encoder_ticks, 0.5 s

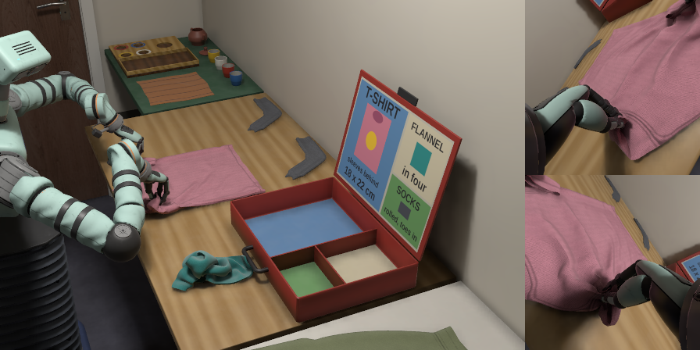R joints 62 59 -39 134 84 -110 95, 479 -141 821, -5 -2 -100, 96 27 -5, 0, tips 13 32 105, 18 43 106, 3 42 106. L joints 73 63 -53 134 82 -101 99, 477 125 823, -4 2 -100, -96 29 4, 0, tips 13 -32 105, 18 -42 106, 3 -40 106. Torso joints 122. Base. Camera 138 -1792 1882, 32 80 -51, 92 -38 -2
2750,2714,1600,3569,3008,792,3128,0,13,32,105,18,43,106,3,42,106,2882,2768,1441,3575,2980,901,3171,0,13,-32,105,18,-42,106,3,-40,106,122,0,0,2048

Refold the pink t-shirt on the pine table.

2750,2717,1603,3571,3014,795,3123,0,18,72,79,14,15,89,5,27,96,2899,2763,1439,3571,3001,891,3179,0,18,-72,80,15,-15,90,5,-24,96,122,0,0,2048
